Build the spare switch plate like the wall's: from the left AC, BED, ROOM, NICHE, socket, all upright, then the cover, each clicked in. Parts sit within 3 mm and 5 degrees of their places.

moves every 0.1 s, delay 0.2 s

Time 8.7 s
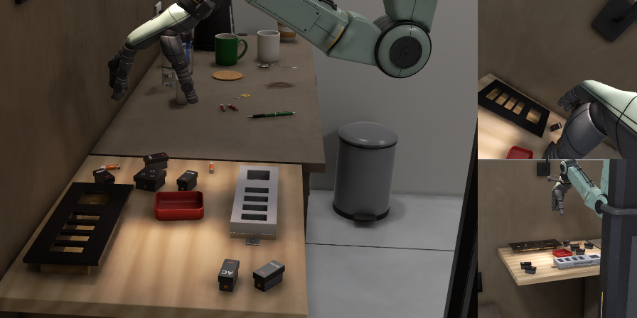C523 R463589534500600500401500516115t519487648i527625649m505626650r484626645e571567542

hold
B496500500
B487500500
B474500500
B462500500
B454500500
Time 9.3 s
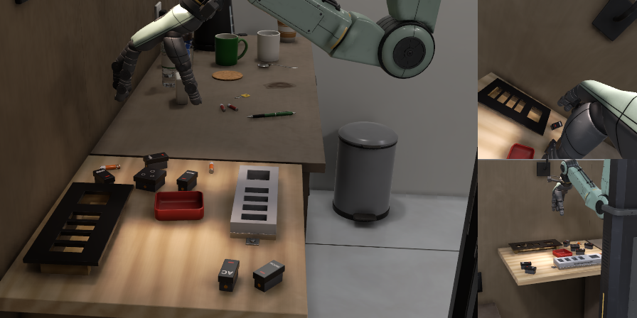C523 R467589533501600500401501516115t519487648i527625649m505626650r484626645e576567541

B449500500
B448500501
B451500501
B457500500
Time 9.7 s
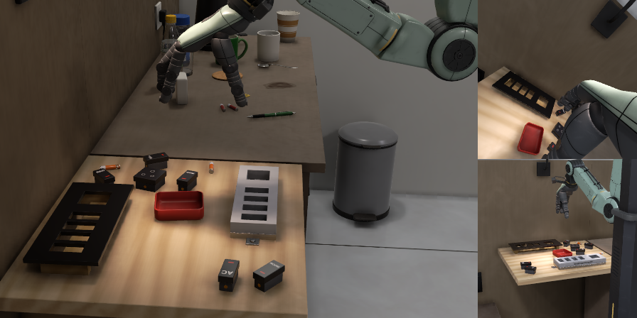C523 R488588530500600500401500516115t519487648i527625649m505626650r484626645e593567539

B465500500
B476500500
B489500500
hold
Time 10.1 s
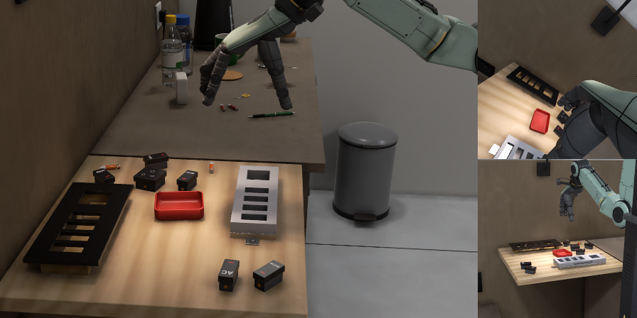C523 R506588527500600500401500515115t519487648i527625649m505626650r484626645e612567536

hold
hold
hold
hold
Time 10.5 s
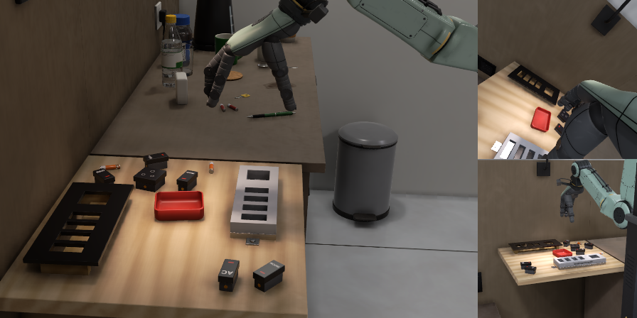C523 R506589527500600500401500515115t519487648i527625649m505626650r484626645e615567535

hold
hold
hold
R500503500
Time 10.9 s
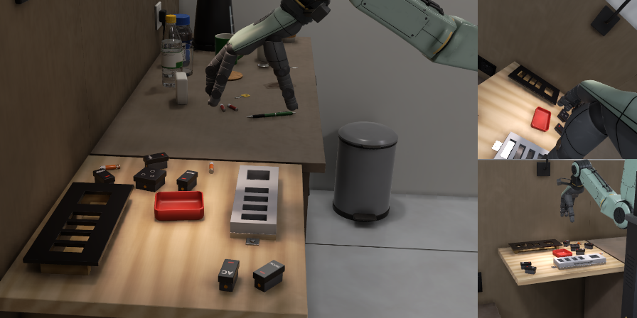C523 R506588527500600500401500515115t519487648i527625649m505626650r484626645e615567535

R501507500e500508500
R501513500e499516500
R500519500e500520500
R499524500e502520500
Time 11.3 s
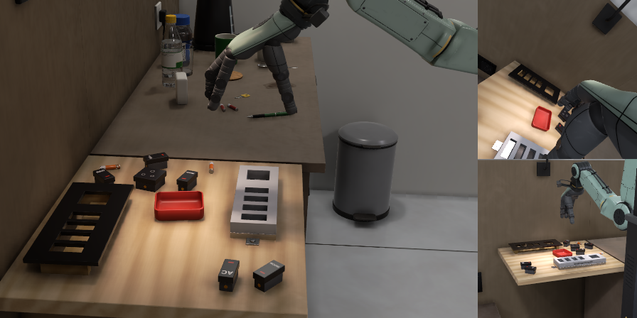C523 R507592527500600500401500515115t519487648i527625649m505626650r484626645e615570535

R500526500e502520500
R500522500e501520500
R500520500e500520500
R500520500e500520500
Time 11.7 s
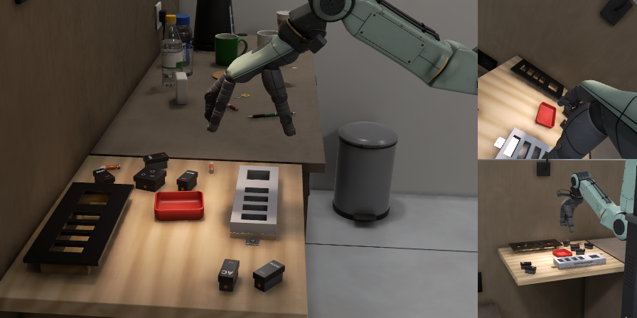C523 R506603527500600500401500515115t519487648i527625649m505626650r484626645e615579535

R500520500e500520500
R500519500e500520500
R501519500e500520500
R501519500e500520500
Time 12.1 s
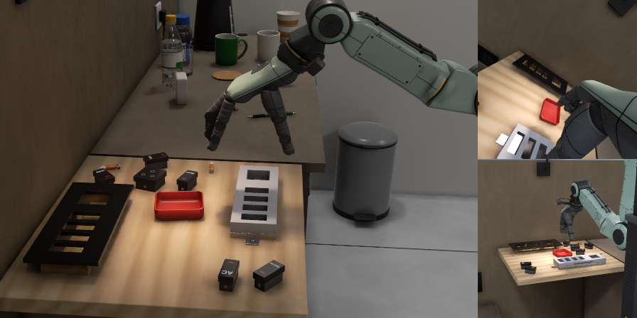C523 R506612527500600500401500515115t519487648i527625649m505626650r484626645e615588535

R500519500e500520500
R500519500e499520500
R500520500e500520500
R500519500e500520500
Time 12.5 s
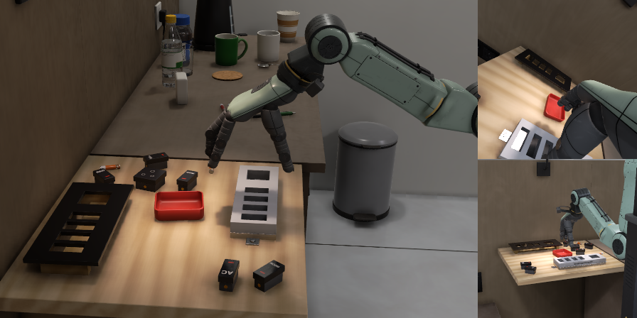C523 R506619527500600500401500515115t519487648i527625649m505626650r484626645e615595535

R500515500e498520500
R500509500e497515500
hold
hold
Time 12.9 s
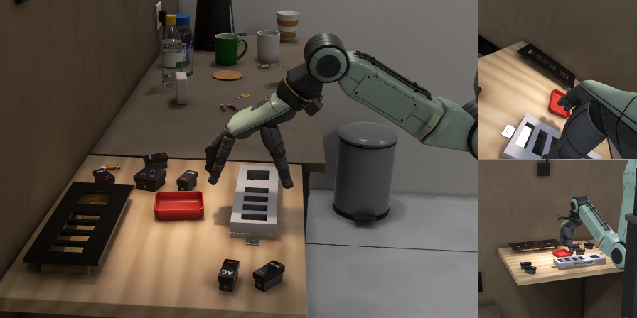C523 R506627527500600500401500515115t519487648i527625649m505626650r484626645e615604535

hold
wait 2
Ri499500500m500496500
Ri497500500m500472496r500482501
Ri494500500m501440475r500449490
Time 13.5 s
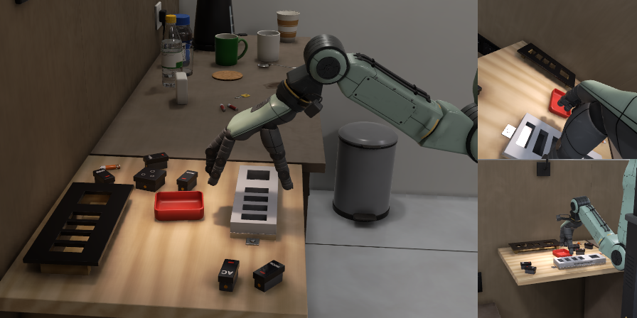C523 R506627527500600500401500515115t519487648i527625649m505626650r484626645e615606535

Ri494500499m502441453r502428457
Rm502465451r503447439
Rm502487472r502480450
Rm501496490r501500481
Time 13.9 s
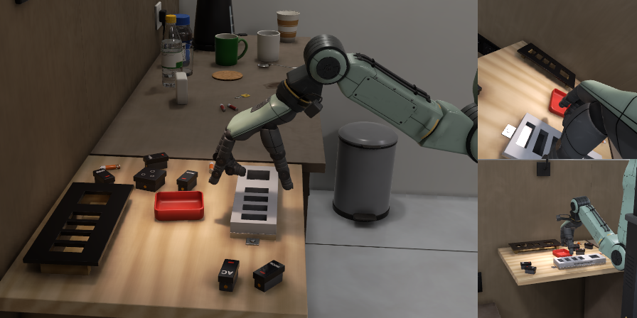C523 R506627527500600500401500515088t519487647i521623649m506565622r484569630e615606535

Rm500498494r500500494
Rt500501500i499500500r500500497
R499500498500498500500t500504501i499497500
R499500495500496500500t500507501i500494500r500500499
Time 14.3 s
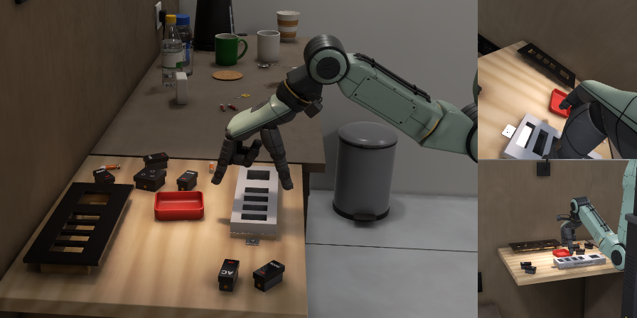C523 R506627527500600500401500515080t519487647i520620650m508553593r486549583e615606535

R498500488500489500500t500509501i500492500
R496500478500481500500t500510500i500491499
R494500470500474500500t500510500i500490500
R493500464500469500500t500510500i500490500
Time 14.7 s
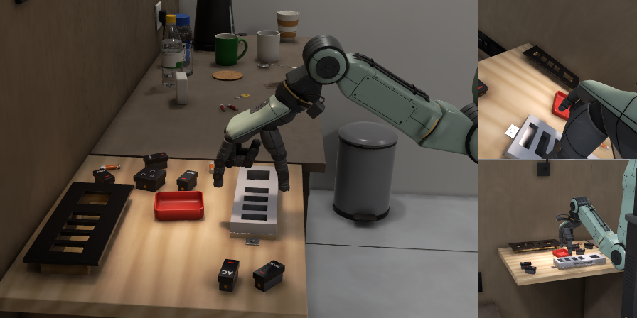C523 R506627524500600500400500506069t520495649i520613650m507552590r486549580e614606535

R493500462499466500500t500511500i500495500
R493500461499465500500t500504500i500496500
R493500461499466500500t500504500
R493500460499466500500t500501500i500498500
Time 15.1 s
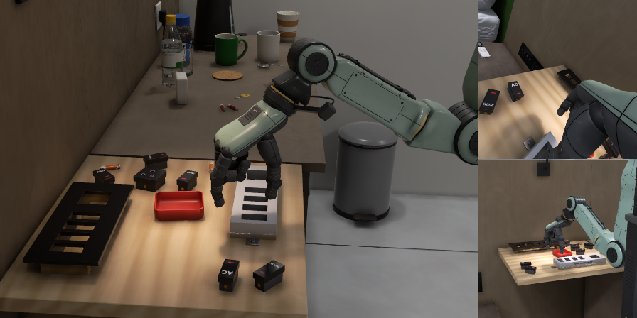C523 R503627507500600501410500456048t520510649i520601650m507552590r486549580e604604534

R493500460499466500500t500509500i501491500m500500497r500500498
R493500461499466499500t500501500i499500500m500500499r501500500
R494502464499468499500t499500500i500503500r500500501
R495506469499472500500t500498500m500500501r500500501
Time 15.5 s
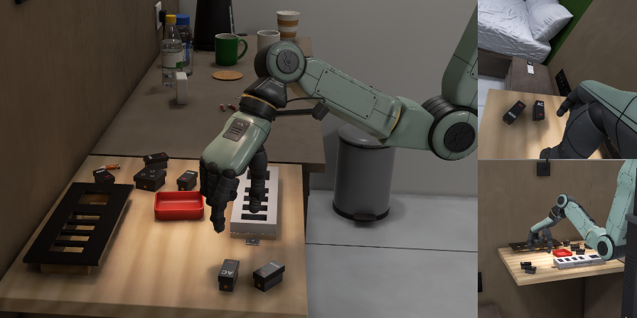C523 R500627489500600501445501417040t520515649i520594650m507553588r486549579e589600530

R497514478499481500500
R498521488499489500500
R499519495499495500500
R500512499
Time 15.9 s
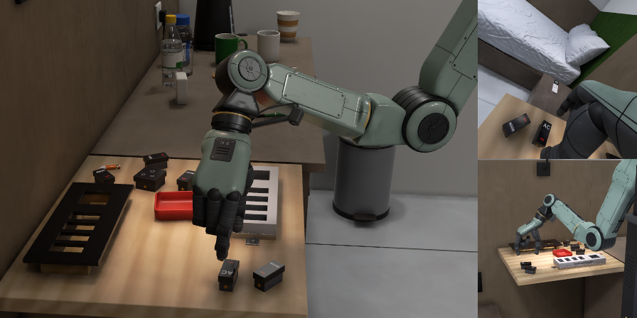C523 R498631478500600501476501403044t520513649i520599650m507552589r487549580e581596527

R501506500
hold
hold
hold
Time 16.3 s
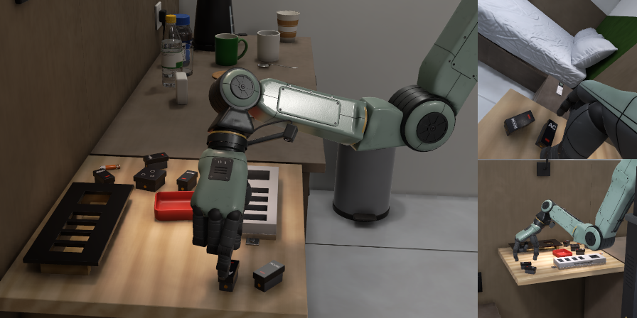C523 R498637477500600500481500402044t520513649i520599650m507552589r487549580e581596526

R499502500
R499505500
R500509500
R501513500t500502500i500499500
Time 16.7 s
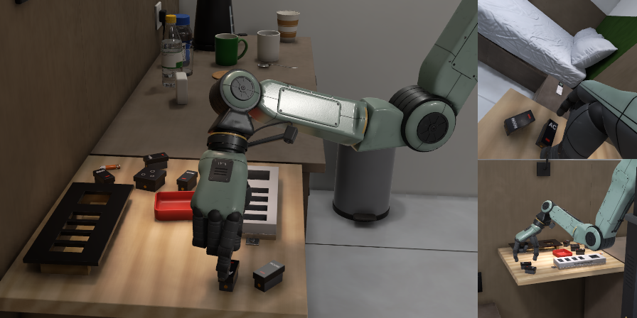C523 R498637477500600500481500402044t520513649i520599650m507552589r487549580e581596526

R500511500t500506500i500495500
R500506500t500509500i500492500
R500502500t500510500i500490500
Rt500502500i500498500
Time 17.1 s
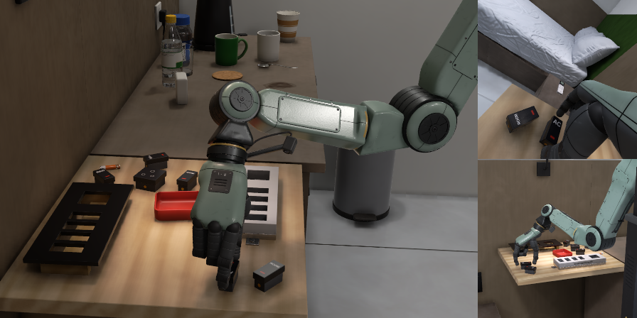C523 R498642476500600500481500402038t520517649i520596650m507552589r487549580e581596526

Rt500509498i500490498m500500498r500500498
Rt501518496i502481496m501500496r500500496
Rt502525494i503475494
Rm500500496r500500496
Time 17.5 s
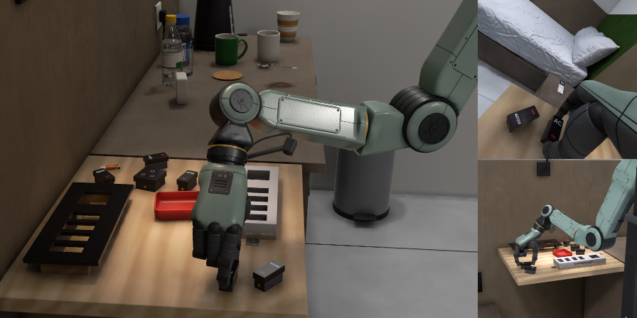C523 R498642476500600500481500402028t519524648i520589650m508553587r487549578e581596526

Rt502524495i503475495m500500496r500500497
Rm500500496r500500497
R500499500m500500496r500501497
R500494500
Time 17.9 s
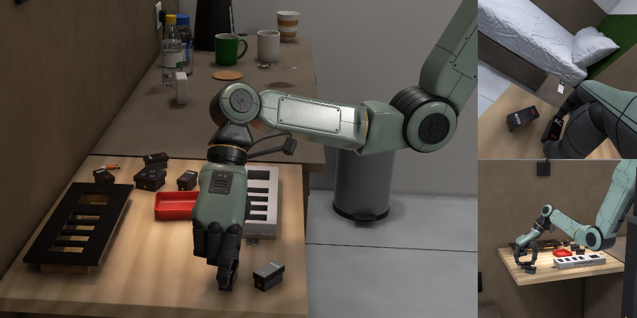C523 R498642476500600500481500402028t519524648i519589650m508553582r487549573e581596526

R500485501501501500500t502525494i504475494m500500497r500501497
R501470504501504500500
R502459508500508500500m500501497r500501497
R505464517500517500500
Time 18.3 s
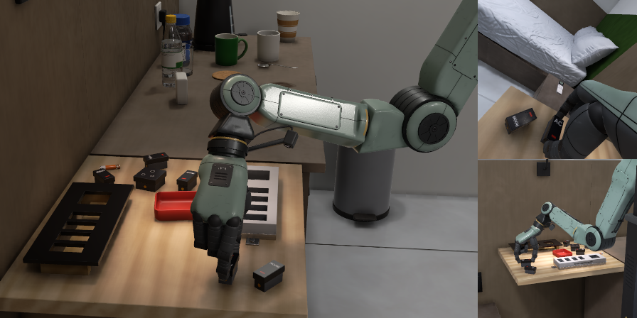C523 R498635477500600501478501402028t519524648i519589650m508553578r487550570e581596526

R508476526500526500500
R510489532500532499500
R510497535500535499500
R509501535500536500500
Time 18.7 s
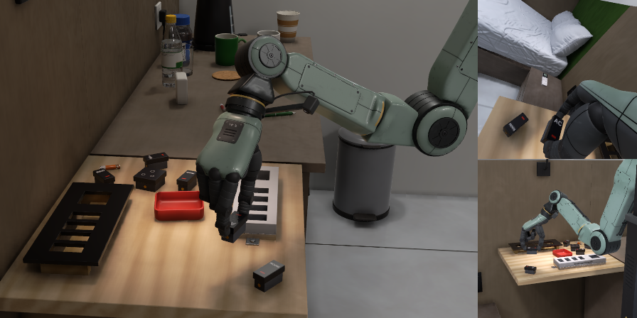C523 R500624486499600500450500413028t519524648i520589650m508554576r487551568e587599529

R509501535500536500500
R510501536501536500500
R510501535501535500500
R509503533501533500500
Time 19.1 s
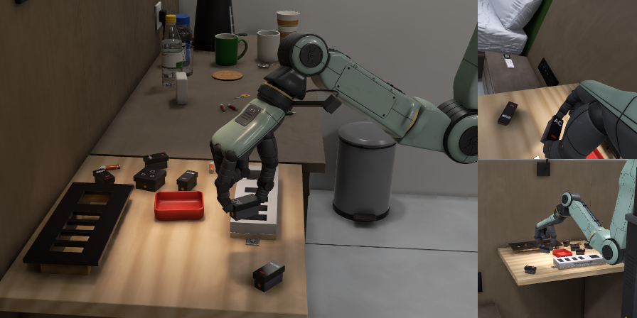C523 R504623501500600499412500453028t519524648i520589650m508554576r487551568e603604533

R508506530501530500500
R506514521501522500500
R503522512501513500500
R501519506501506500500
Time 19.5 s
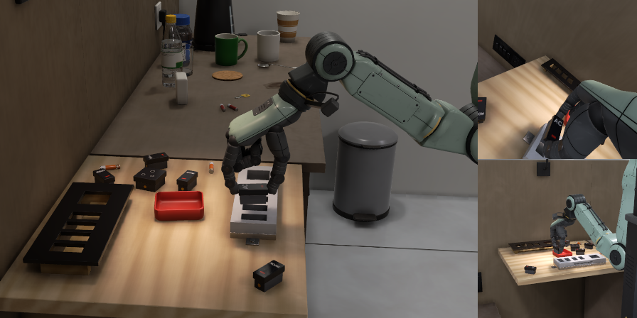C523 R508625515500600499400500498028t519524648i520589650m508554576r487551568e613606534

R501512502
R500506500501500500500
hold
hold
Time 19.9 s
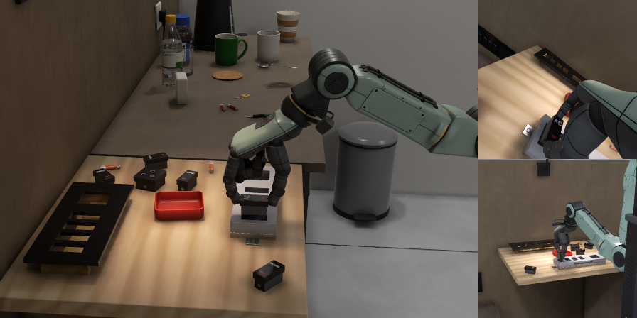C523 R508632518500600500400500507028t519524648i520589650m508554576r487551568e618606535

hold
R500501503493500498500
R499503505486500496500
R499504504490500497500
R500504502
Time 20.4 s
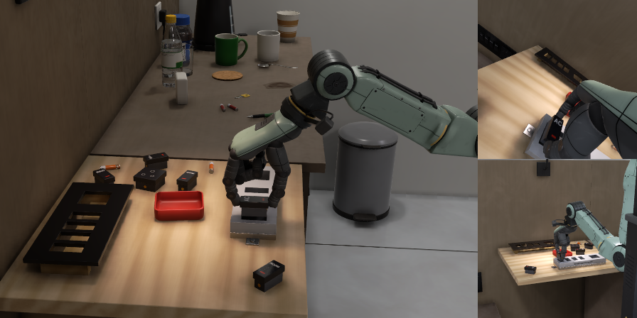C523 R508633518502600493400502507028t519524648i520589650m508554576r487551568e617606535

R499503501
R498501502502500500500
R499501500506500502500
R501503496509500504500
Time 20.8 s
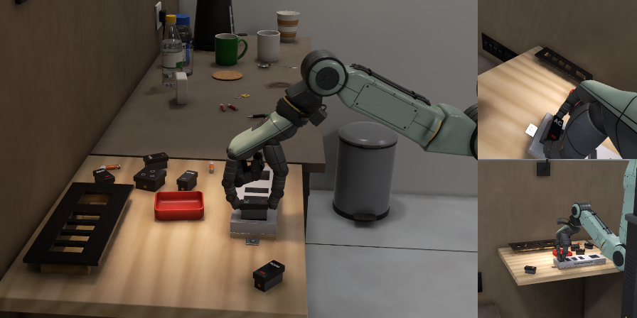C523 R508634519504599488400505506028t519524648i520589650m508554576r487551568e616606536

R502504495508500504500
R502504497505500503500
hold
R501501500
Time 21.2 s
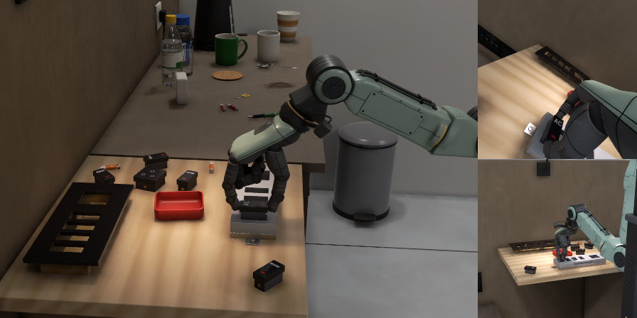C523 R508635518499600498400499507028t520524648i520588650m508554576r487551568e620606535

hold
hold
R500504500
R500506500t501519496i502481496r500501500
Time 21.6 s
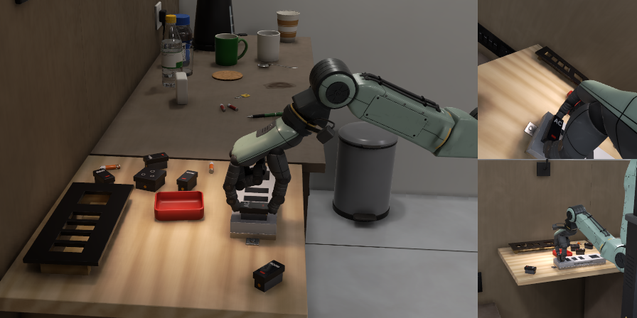C523 R508635518498600499400498506028t520524648i520589650m508554576r487551568e620606535

R500507500t501506499i501494499
R500507500t500499500i501500500r500499500
Ri500501500r500499500
hold
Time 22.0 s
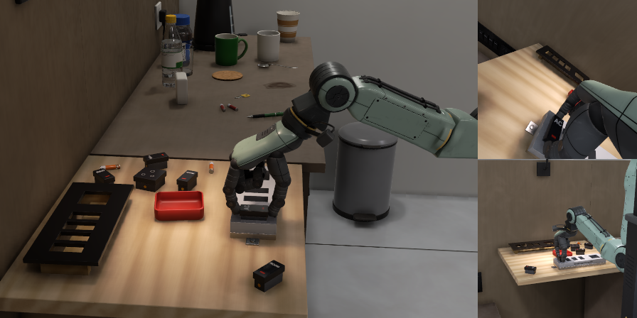C523 R508637518498600499400498506029t520523648i520589650m508554576r487551568e620606535

R500501500t500499500i500501500
R500500500t500497500i500502500
Rt500494500i500505500m500499504r500499503
Rt500494500i500504500m500498508r500499506
Ri500502500m500498509r500498507
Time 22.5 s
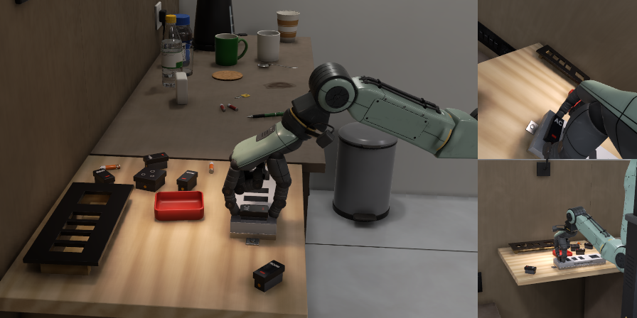C523 R508637518499600499400499506034t520520648i519593650m508553577r487550569e621606536

Rt500500501m500500508r500499507
R500498500i500499500m500501505r500500505
R500493500m500501503r500500504
R499487500500501500500t500498500i500502500
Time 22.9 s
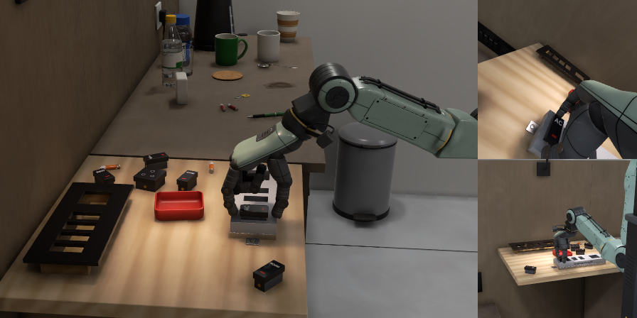C523 R509637518499600499400499506038t520516649i519595650m508552587r487548577e621606536

R493481504500502500500t500496499i500504500m500500501
R485479509499504499500i500504500
R471486518498509500500t500498500
R457495526498513500500
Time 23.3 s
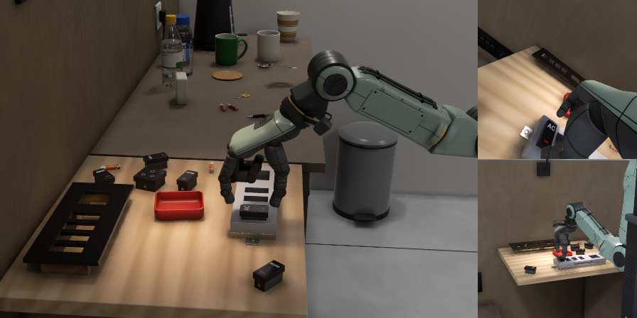C523 R506631519498600499400499509042t520514649i519598650m508552589r487548580e618606535

R449500531497516500500
R445500534497518501500
R443500535497518502500
R443499535497518502500
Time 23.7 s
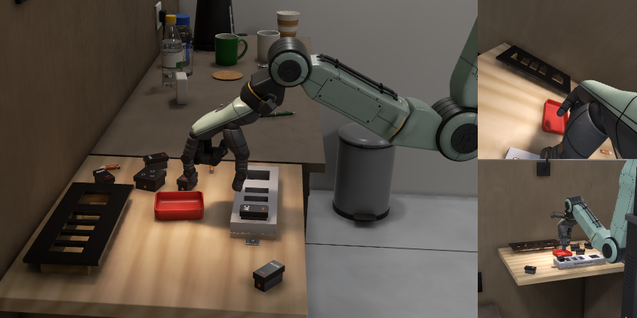C523 R484629532498600494406500533044t520513649i519599650m508552589r487548580e595602535

R445500535498517502500
R446500534498517503500
R451500530498516503500
R456499527499514503500
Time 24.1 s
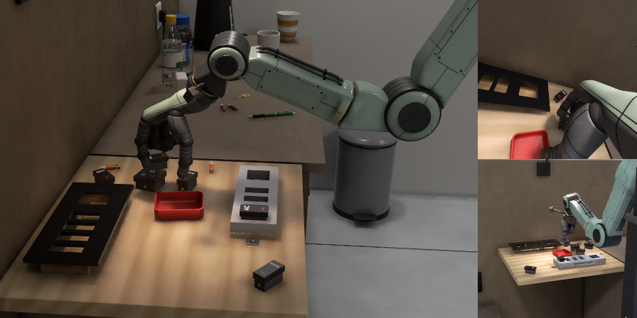C523 R461629546495599491416501554044t520513649i519599650m508552589r487548580e578595537

R460500524499513503500
R466501521499511503500
R470502518499510503500
R473505516500509502500
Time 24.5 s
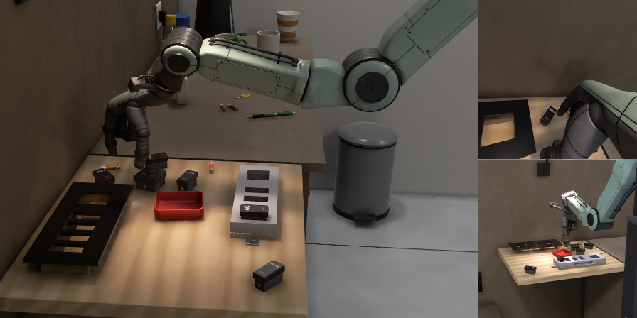C523 R442629557490599489429501570044t520513649i519599650m508552589r487548580e559582540

R480513511500506502500
R488519506500503501500
R496517503500502501500
R500511500
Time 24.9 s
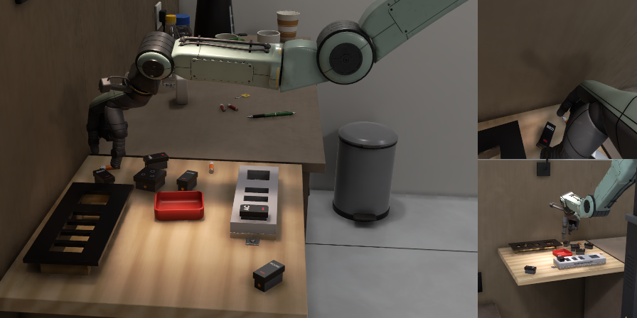C523 R431634564487599489437501578044t520513649i519599650m508552589r487548580e546568542

hold
R500501500
hold
hold
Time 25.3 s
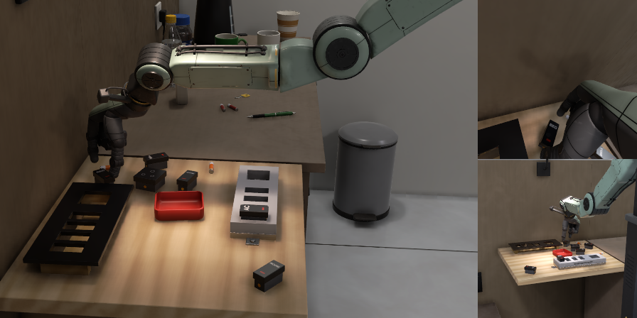C523 R431636564486598489438500579044t520513649i519599650m508552589r487548580e546568542

R500502500
R500505500
R499510500
R499513500500499500500t500502500i500498500
R500511500t500506500i500495500
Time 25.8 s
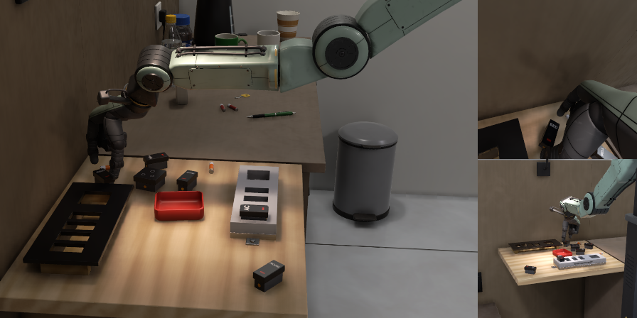C523 R431638564486598489438500579044t520513649i519599650m508552589r487548580e545567543

R501507500t500509500i500491500
R500503500t500510500i500490500
Rt500503500i500497500
Rt500510498i501490498m500500498r500500498
